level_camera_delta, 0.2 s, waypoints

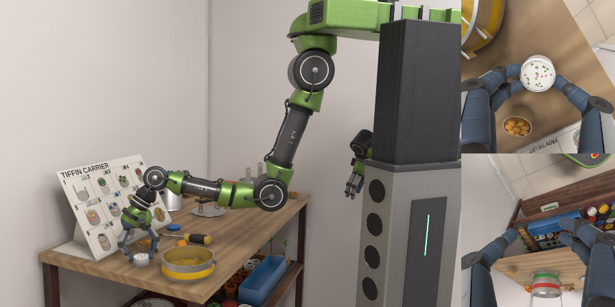R 498 389 1554, -15 97 21, -64 6 -76, 56, tips 0 -37 145, 12 36 146, -12 36 147. L -264 492 1151, 9 99 -5, -94 7 -34, 39, tips 0 28 145, 12 -30 147, -12 -25 146. Base. Camera 1342, 0 15 99, 100 -2 0

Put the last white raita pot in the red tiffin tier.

R500500500500500500501t500500500i500500501m500501500 L503480505500500500485t500492498i500510498m500505499 B500500500
